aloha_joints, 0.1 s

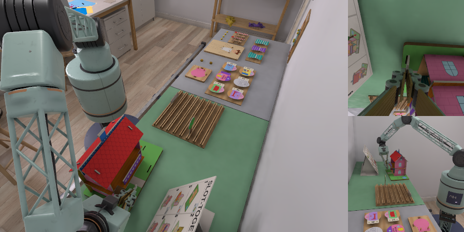R joints 108 60 71 18 86 32, -113 -767 72, 48 45 -75, -57 81 12, 3. Torso joints 72. Base. Camera -133 -1080 790, 37 57 -73, 85 -52 2
[1.890, 1.051, 1.242, 0.317, 1.508, 0.551, 0.02, 0.072, 0.000, 0.000, 0.000]

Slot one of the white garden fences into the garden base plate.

[1.890, 1.053, 1.243, 0.317, 1.505, 0.550, 0.00, 0.072, 0.000, 0.000, 0.000]
